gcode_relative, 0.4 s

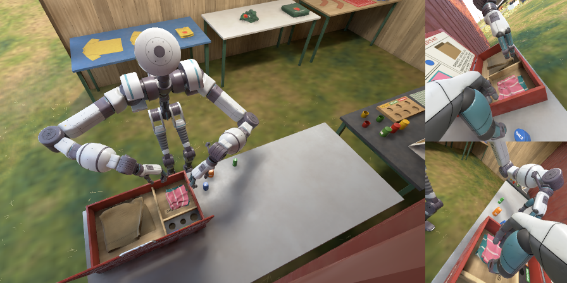R 542 -229 182, 11 -3 -99, 3 100 -2, 39, tips 21 29 153, 30 88 155, 6 88 154. L 640 11 174, 0 0 -100, -22 98 0, 62, tips 21 -17 153, 30 -99 154, 6 -99 154. Base. Camera 1261 -182 1369, -57 25 -78, 40 92 0

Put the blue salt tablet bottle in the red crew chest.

T1 G91 G1 X0.0 Y0.0 Z0.0 A0.0 B0.0 C0.0 S38.9
T2 G91 G1 X-11.5 Y31.1 Z-36.0 A0.2 B0.0 C0.8 S62.4
